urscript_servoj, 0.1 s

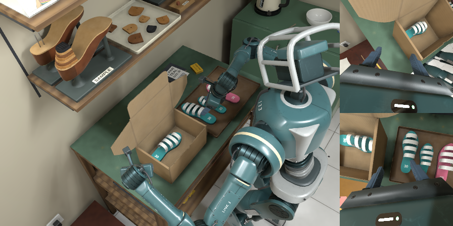R joints 82 17 -80 121 -119 99 76, 388 14 157, 42 11 -90, 37 -93 6, 72. L joints -1 60 34 106 -89 97 -36, 400 440 190, 43 -44 -79, -71 -71 0, 78. Torso joints 375. Base. Camera -142 783 1250, 45 -45 -77, -78 -62 -9
servoj([1.4230, 0.2938, -1.3895, 2.1183, -2.0775, 1.7336, 1.3268]) # right
rq_move(88) # right
servoj([-0.0191, 1.0463, 0.5963, 1.8496, -1.5451, 1.7001, -0.6370]) # left
rq_move(74) # left
set_torso([0.375])
set_base([0.000, 0.000, 0.0000])

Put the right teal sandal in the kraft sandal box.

servoj([1.3712, 0.3478, -1.4089, 2.1519, -2.1125, 1.7476, 1.4580]) # right
servoj([-0.0196, 1.0463, 0.5966, 1.8503, -1.5450, 1.7006, -0.6360]) # left
